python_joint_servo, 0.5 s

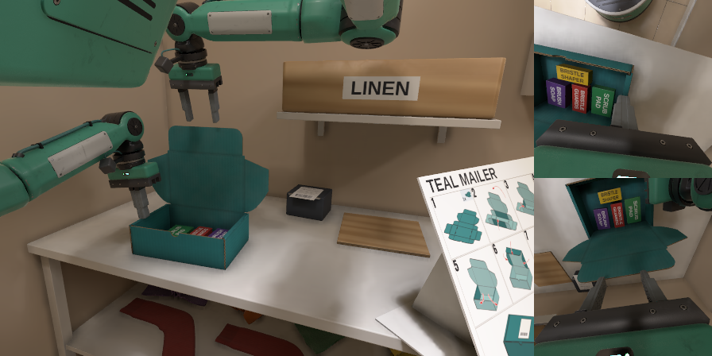R joints 80 24 -86 97 63 -91 89, 628 -63 318, 29 -8 -95, 28 96 1, 60. L joints 21 0 -22 87 15 -102 9, 569 78 88, 2 -14 -99, 27 95 -13, 0. Torso joints 819. Base. Camera -162 -215 377, 97 -1 -26, -1 -100 2
right.servo_j([1.388, 0.419, -1.495, 1.701, 1.094, -1.580, 1.555])
right.gripper.move(0.060)
left.servo_j([0.363, 0.004, -0.382, 1.517, 0.268, -1.779, 0.153])
left.gripper.move(0.000)
torso.move(0.819)
base.move(0.000, 0.000, 0.000)

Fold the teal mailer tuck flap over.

right.servo_j([1.392, 0.414, -1.506, 1.655, 1.089, -1.553, 1.524])
left.servo_j([0.360, 0.006, -0.383, 1.503, 0.267, -1.764, 0.149])
left.gripper.move(0.002)
torso.move(0.817)
